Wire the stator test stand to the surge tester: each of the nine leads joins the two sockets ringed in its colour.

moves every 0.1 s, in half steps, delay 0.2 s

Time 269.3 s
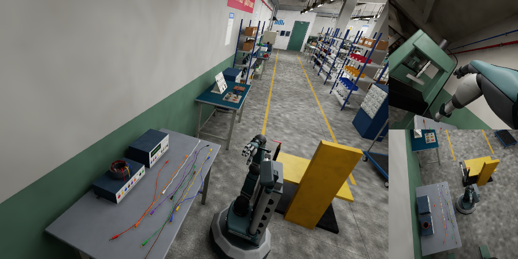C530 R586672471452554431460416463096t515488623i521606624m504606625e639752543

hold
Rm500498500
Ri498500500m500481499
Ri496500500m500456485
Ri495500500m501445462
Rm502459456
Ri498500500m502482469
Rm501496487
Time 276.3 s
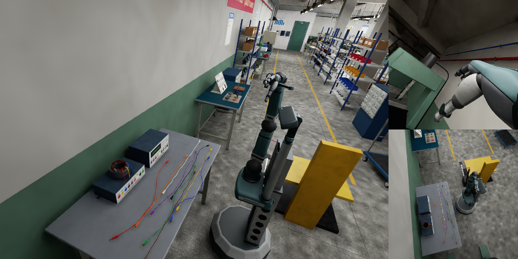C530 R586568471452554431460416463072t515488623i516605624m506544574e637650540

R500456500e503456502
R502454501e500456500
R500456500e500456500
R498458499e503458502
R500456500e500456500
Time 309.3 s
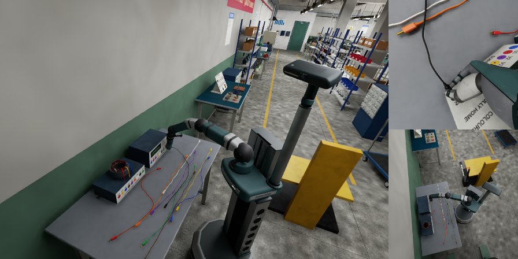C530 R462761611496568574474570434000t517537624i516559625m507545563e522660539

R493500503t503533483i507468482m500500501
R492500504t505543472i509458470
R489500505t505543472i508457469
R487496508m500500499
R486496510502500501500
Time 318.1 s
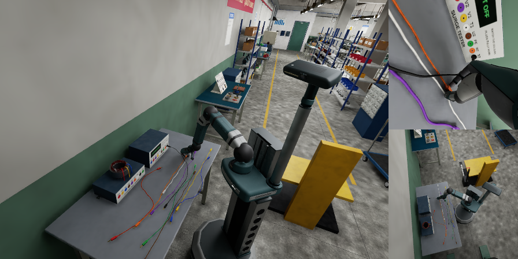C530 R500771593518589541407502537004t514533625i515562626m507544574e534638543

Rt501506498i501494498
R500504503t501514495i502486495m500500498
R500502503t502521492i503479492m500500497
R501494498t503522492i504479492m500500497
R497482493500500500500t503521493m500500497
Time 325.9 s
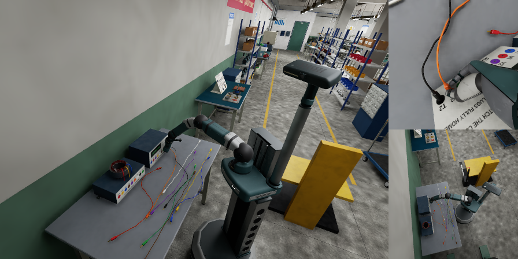C530 R456761604485557581466574441004t515537624i517567626m507544563e520651535

R528468464497512508500t500499500i499497499m499500505
R538460464495524514500m499500505
R554458462493534520500m500500502
R567464462491542523500t500497500i500503500m500500502
R576478459489548526500
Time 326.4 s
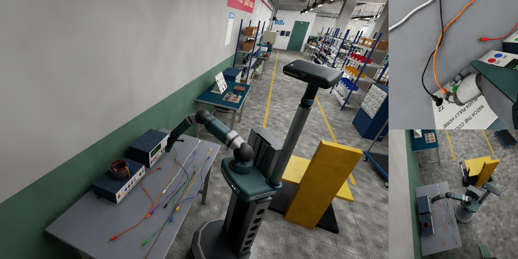C530 R461754597488558581458571443009t515530624i515565625m506543573e522638531

R580490457489548529500i500502500
R581500455489548529500
R583502453489548529500
R581502455486546530500
R583502456488546531500
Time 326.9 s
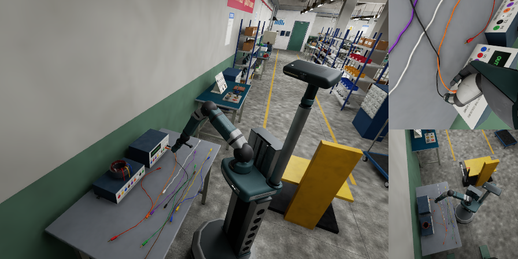C530 R481750586506564577423552463013t515527624i515567625m506543574e530622528

R582506458488546531500
R579512458488546531500
R575520460488546531500
R571530462488544531500
R565540468489538529500
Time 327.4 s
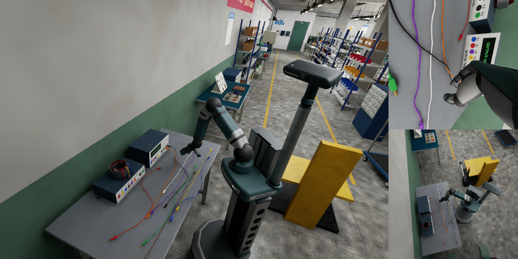C530 R502751574516575564403525495013t515527624i515567625m506543574e535617529

R553544474493532524500
R536538481496522517500
R521526488496512509500
R511514495
hold
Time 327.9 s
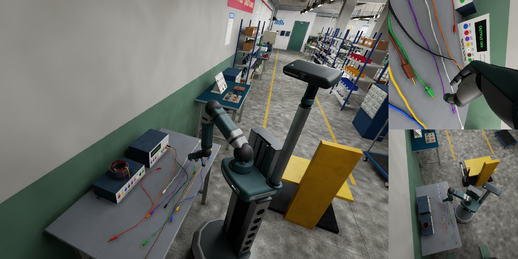C530 R516761566516584552403503524013t515527624i515567625m506543575e535625536

hold
R500500500
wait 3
R503506495503498500500t500502500i500499500
R507512493508494499500t501507499i501494499m500500498
R511524488514490498500t500502500i500498500m500500499
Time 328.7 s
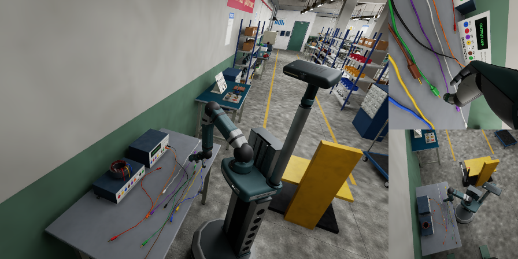C530 R518762565516584551403502526013t515527624i515567625m506543575e535627537

R512532487515488496500t501507498i501493498m500500498
R509534487514490498500t500501500i500499500m500500501
R506530492511492498500t499497501i499502501
R503522495
R501514498t500502501i500498501
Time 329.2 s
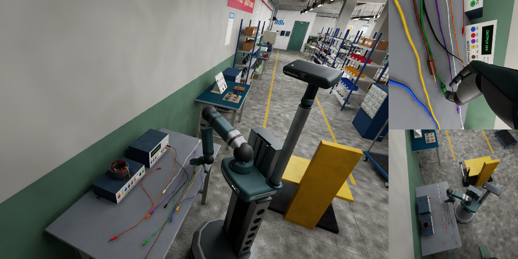C530 R520769562513578561402502518005t516533623i516562624m506543573e532637540

R500506500t500504500i500495500
R502504501t500505500i500494500
R500502503t500505500i501494500
R500500503i501494500
Rt500502500
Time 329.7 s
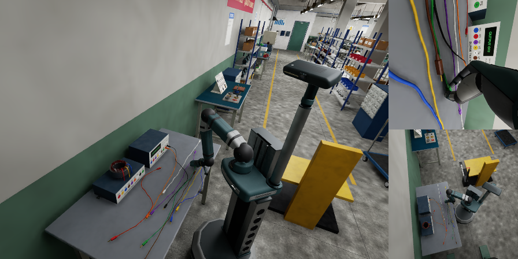C530 R520772562512577563401502517003t515534624i515560626m506543574e531642542

R503502502t500506498i501493497m500500499
R502502504t501512496i502487495m500500497
R500500503t502517494i503483493
R500492497m500500497
R500482493t501515495i502486495m500500497
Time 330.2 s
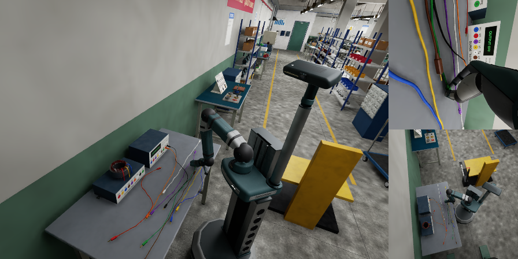C530 R520771563513577563402502517000t515535624i516557626m506544572e531641542

R499466487500498500500t501509497i502491497m500500497
R497456483500496500500t501508498i501492498m500500497
R497460483500496500500m500500497
R498470486m500500497
R499486494500498500500m500500497
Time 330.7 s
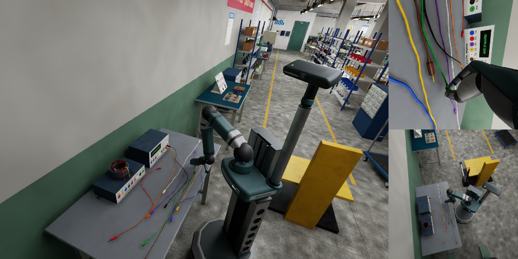C530 R520764560512577563401502515000t515535624i516557626m506544568e532635539

hold
R500500500m500501498
hold
R500498500
R492490504502494494500
R483478510507486487500
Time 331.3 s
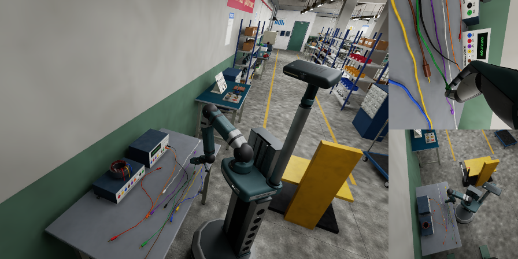C530 R520762559511577563401502514001t515535625i516557626m506545564e532631537

R467464518511474478500
R454458526512466469500
R440464536514460466500t501509497i501491497m500500499
R432474540516458464500t502511497i502489496
R425488542516456464500t502512496i502487495
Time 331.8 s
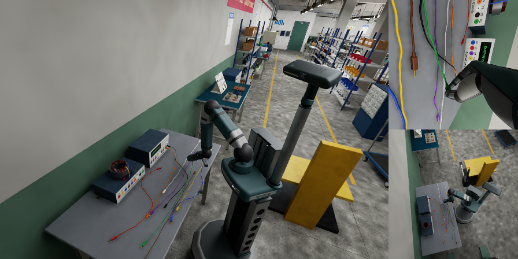C530 R512754563511570571402519496001t515535625i516557626m506545564e533622532

R424496544514456466500t502514495i503486494
R424500544516456467500t502516494i503485494
R424502544516456467500t502517493i503483493
R423502546516456467500
R423502546515454469500
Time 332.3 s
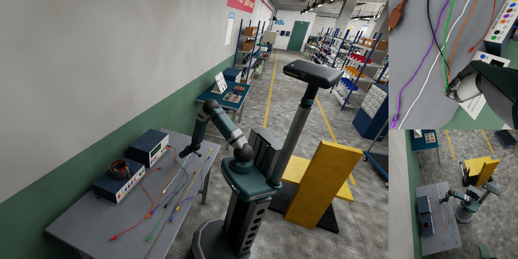C530 R493751575500556583421550466000t516536624i517557626m506545563e531619527

R425504547515454469500t502516494
R426510545515454469500
R428520542514456470500
R434528537511458474500
R446536528508466479500
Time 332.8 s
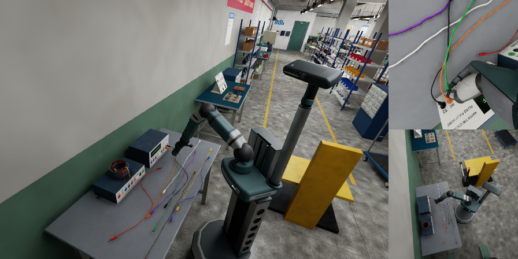C530 R473753588480548586456574449000t516536624i516557626m506545563e526627529

R459536520506474485500
R472530512505484493500
R483520507t501511497i502488496
R492510501500498500500t501507498i501492497
R497502500
